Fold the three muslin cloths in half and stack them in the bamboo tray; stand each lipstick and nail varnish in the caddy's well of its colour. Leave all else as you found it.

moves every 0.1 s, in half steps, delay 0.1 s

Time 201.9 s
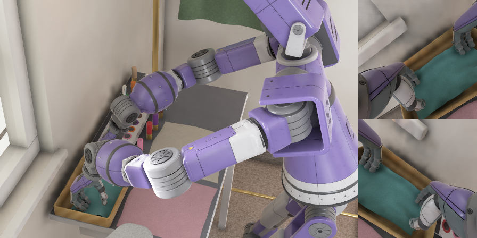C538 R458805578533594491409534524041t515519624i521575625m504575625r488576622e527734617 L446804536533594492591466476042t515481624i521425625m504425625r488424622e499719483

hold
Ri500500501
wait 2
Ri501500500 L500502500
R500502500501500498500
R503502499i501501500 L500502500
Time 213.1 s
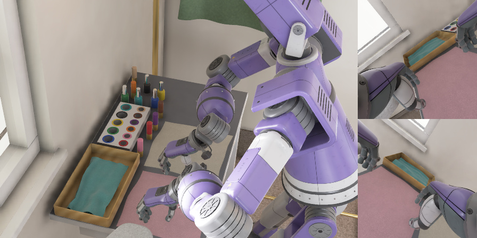C538 R507798563500600500403500526041t515518624i521575625m504575625r488576622e544749631 L494799519500600500596500474042t515482624i521425625m504424626r488424622e528716445

R510524497 L509522499
L504514500
R502504501
hold
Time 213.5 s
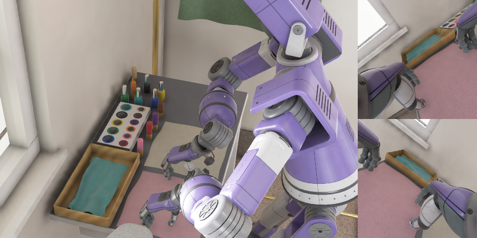C538 R508802562500600500403500526041t515518624i521575625m504575625r488576622e546751630 L496803518500600500596500474042t515482624i521425625m504424626r488424622e528718445

hold
hold
hold
L498498499
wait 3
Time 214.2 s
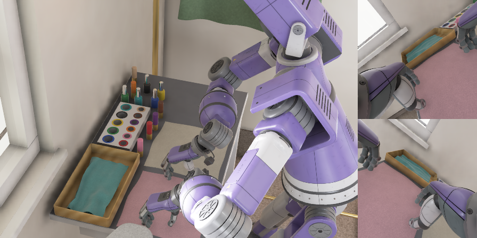C538 R508802562500600500403500526041t515518624i521575625m504575625r488576622e546751631 L495802518500600500596500474042t515482624i521425625m504424626r488424622e528718445

R500504500 L500504500
R499510502 L502510501
R501516503 L502516501
R500518504 L501518503
R502520505500498500500 L501520503
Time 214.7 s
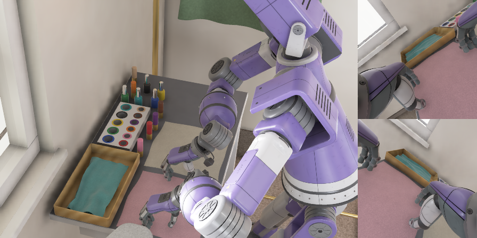C538 R508804563500600500403500526041t515518624i521575625m504575625r488576622e546751631 L496804518500600500596500474042t515482624i521425625m504424626r488424622e528719446

R502520505 L503520503
R501516503 L502516501499498502500
R499510502 L502510501
R500504500
